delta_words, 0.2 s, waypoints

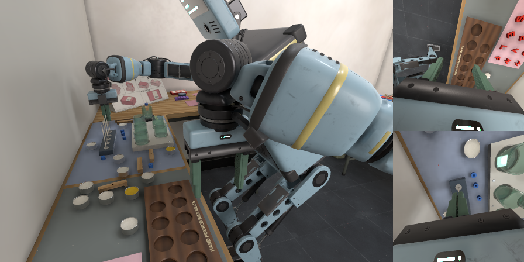R -399 322 904, 0 100 1, 96 -1 28, 2. L 35 245 321, 0 100 0, -96 0 -27, 70. Base. Camera 408, -1 40 92, 100 2 0

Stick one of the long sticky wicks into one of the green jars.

R up 1 close 2
